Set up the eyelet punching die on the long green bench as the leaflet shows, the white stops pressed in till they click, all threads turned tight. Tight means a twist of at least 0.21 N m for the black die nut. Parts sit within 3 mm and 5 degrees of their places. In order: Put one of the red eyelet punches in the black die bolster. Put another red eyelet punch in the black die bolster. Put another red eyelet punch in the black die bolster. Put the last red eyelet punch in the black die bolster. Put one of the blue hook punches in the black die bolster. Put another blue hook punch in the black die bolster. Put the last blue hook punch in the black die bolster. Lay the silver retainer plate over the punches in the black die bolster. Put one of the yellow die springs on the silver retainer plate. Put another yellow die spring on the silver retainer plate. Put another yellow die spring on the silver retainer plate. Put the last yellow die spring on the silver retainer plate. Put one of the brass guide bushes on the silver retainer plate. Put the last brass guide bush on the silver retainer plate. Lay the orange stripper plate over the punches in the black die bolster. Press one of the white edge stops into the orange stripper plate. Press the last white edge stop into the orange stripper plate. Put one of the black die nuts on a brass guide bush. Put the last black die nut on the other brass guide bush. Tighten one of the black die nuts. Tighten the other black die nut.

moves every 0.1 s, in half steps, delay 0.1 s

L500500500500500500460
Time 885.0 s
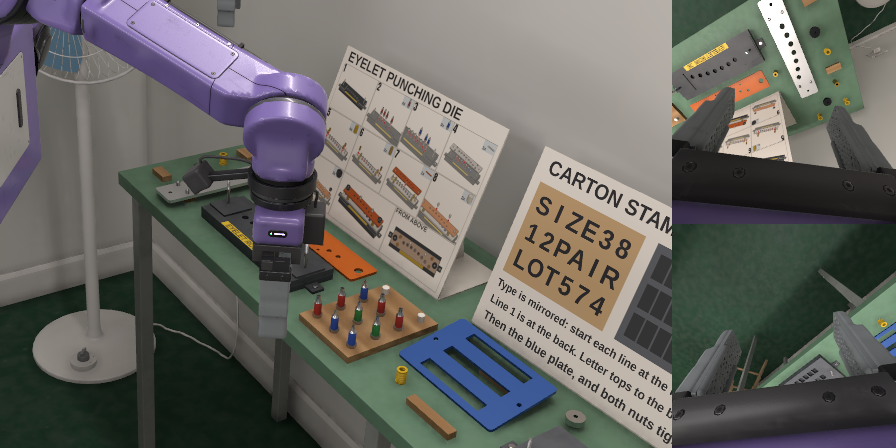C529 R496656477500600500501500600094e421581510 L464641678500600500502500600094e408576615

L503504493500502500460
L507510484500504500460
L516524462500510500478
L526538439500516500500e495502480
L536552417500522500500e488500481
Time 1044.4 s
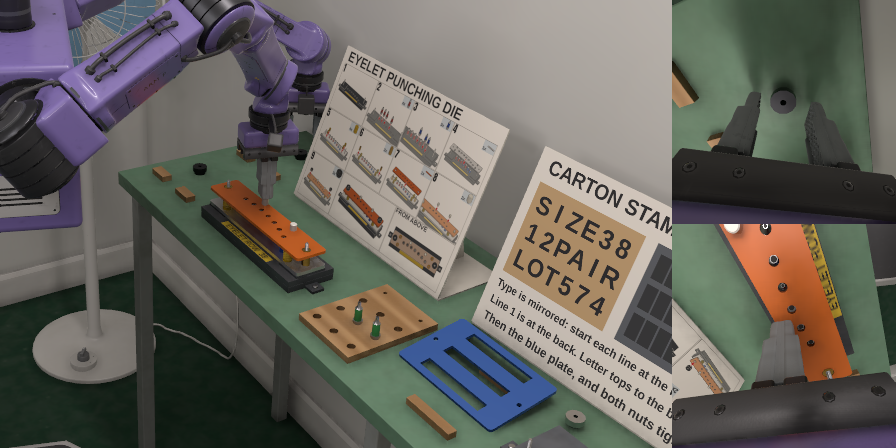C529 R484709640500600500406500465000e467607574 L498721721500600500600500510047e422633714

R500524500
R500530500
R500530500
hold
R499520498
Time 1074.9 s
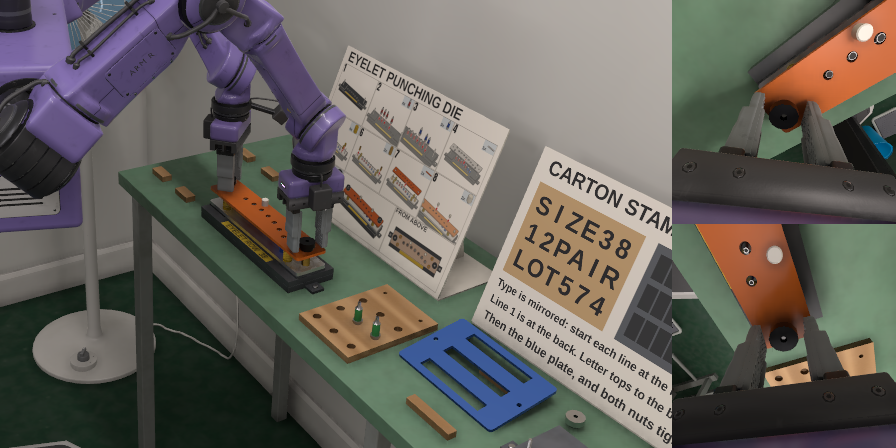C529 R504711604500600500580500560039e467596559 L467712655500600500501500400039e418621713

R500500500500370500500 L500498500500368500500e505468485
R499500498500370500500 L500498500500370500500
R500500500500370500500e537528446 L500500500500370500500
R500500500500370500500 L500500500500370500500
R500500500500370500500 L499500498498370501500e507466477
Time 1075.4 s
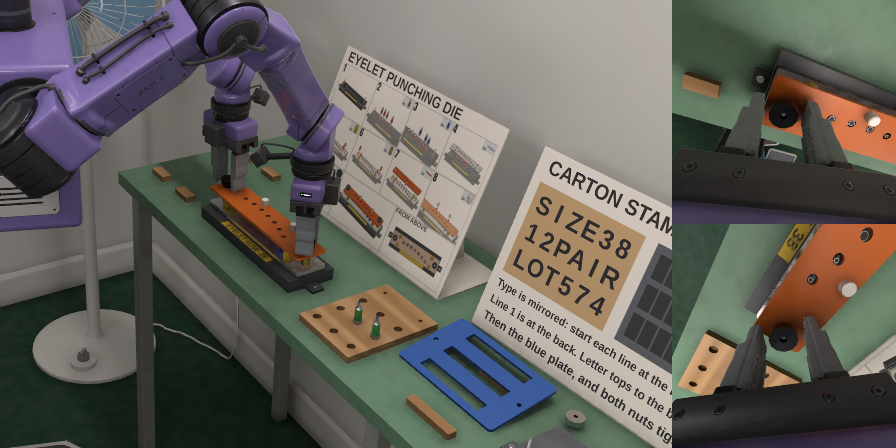C529 R504712604500600500504500600039e473599551 L467712655501600500578500438039e419616710

R499500498500370500500 L500498500498370501500
R500500500500370500500e530540453 L500500500500370500500e506464472
R500500500500370500500 L500500500501368502500
R502500499500370500500 L500500500501368502500e508460464
R502500499500370500500 L500498500500368500500
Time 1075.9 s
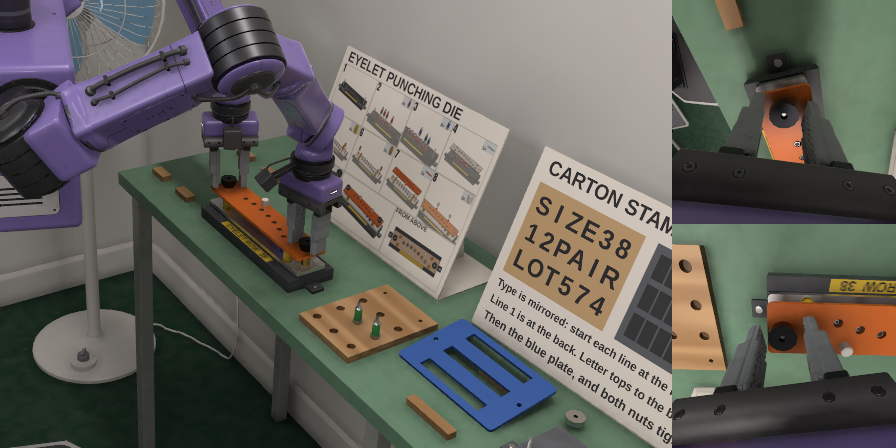C529 R504711604500600500414500551039e480609539 L467712655500600500592500540039e421605703

R500500500500370500500e521544466 L500500500500370500500
R498500501500370500500 L498500501500370500500
R498500501500370500500 L500500500500370500500e509458450
R499500498500370500500e514542473 L500498500500370500500
R500500500500370500500 L499500498500370500500
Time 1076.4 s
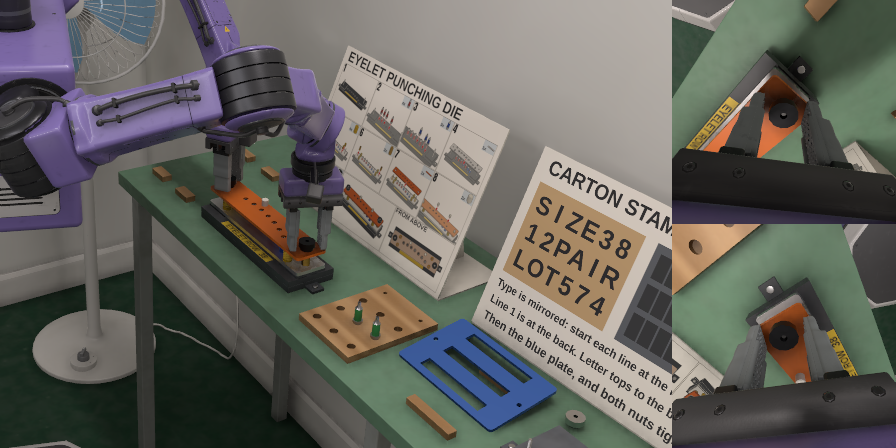C529 R504712604500600500406500466039e484616533 L467712655500600500527500596039e423598694

R500500500500370500500 L498500501500370500500
R500500500500370500500e510540478 L500500500500370500500
R499500498502370499500 L500500500500370500500
R499500498502370499500 L500500500500370500500e507474435
R500500500500370500500 L500500500500370500500
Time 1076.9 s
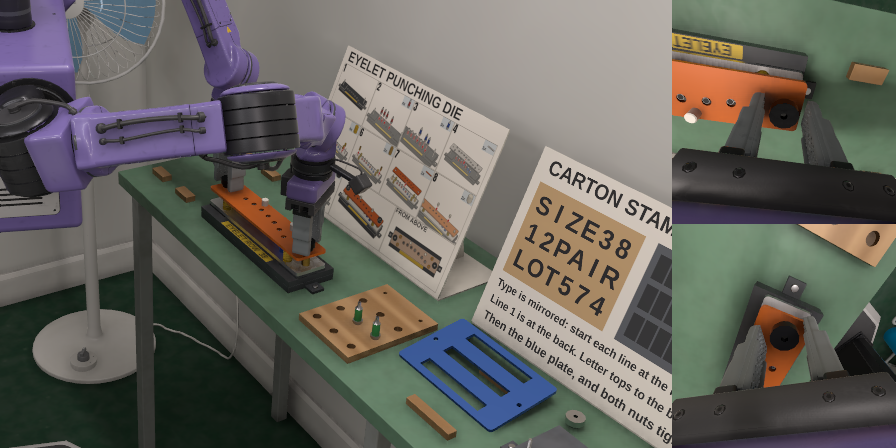C529 R504711604500600500485500401039e486627527 L467712655500600500428500569039e424588677

R500500500500370500500e505536485 L500498500500370500500
R501500502500370500500 L500498500500370500500
R500500500500368500500e504540488 L500500500500370500500
R500500500502368499500 L500500500500370500500
R499500498500392500500 L500500500500394500500
